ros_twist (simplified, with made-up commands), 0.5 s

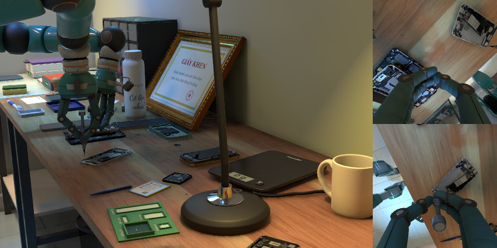R 469 -78 75, 1 0 -100, 96 -27 1, 4, tips 0 -11 144, 12 10 146, -12 11 146. L 552 70 52, -28 -13 -95, -70 -65 29, 0, tips 0 5 145, 12 -3 147, -12 -5 146. Base. Camera 172 -1256 391, 43 87 -25, 90 -45 -2

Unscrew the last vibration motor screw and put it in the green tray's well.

right_twist: {linear: {x: 0.005, y: 0.003, z: -0.001}, angular: {x: 0.02, y: 0.00, z: -1.90}}
right_gripper: {position: 0.000}
right_thumb: {thumb_x: 0.000, thumb_y: 0.000, thumb_z: 0.000}
right_index: {index_x: 0.000, index_y: 0.000, index_z: 0.000}
right_middle: {middle_x: 0.000, middle_y: 0.000, middle_z: 0.000}
left_twist: {linear: {x: 0.000, y: 0.000, z: 0.000}, angular: {x: 0.00, y: 0.00, z: 0.00}}
left_gripper: {position: 0.000}
left_thumb: {thumb_x: 0.000, thumb_y: 0.000, thumb_z: 0.000}
left_index: {index_x: 0.000, index_y: 0.000, index_z: 0.000}
left_middle: {middle_x: 0.000, middle_y: 0.000, middle_z: 0.000}
cmd_vel: {linear: {x: 0.000, y: 0.000}, angular: {z: 0.000}}
